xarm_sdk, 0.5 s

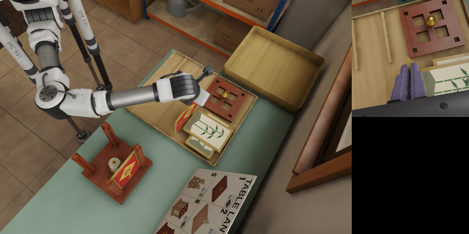R 756 288 146, -15 51 -85, 96 29 0, 4. Base. Camera 1050 -83 875, -33 31 -89, 62 78 4
arm.set_servo_cartesian([756.0, 287.5, 145.9, 179.8, -31.9, 107.1])
arm.set_gripper_position(29)
base.move(0.0, 0.0, 0.0)

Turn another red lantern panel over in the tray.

arm.set_servo_cartesian([755.3, 289.1, 115.9, 179.5, -31.9, 107.3])
arm.set_gripper_position(0)
base.move(0.1, -0.2, 0.0)
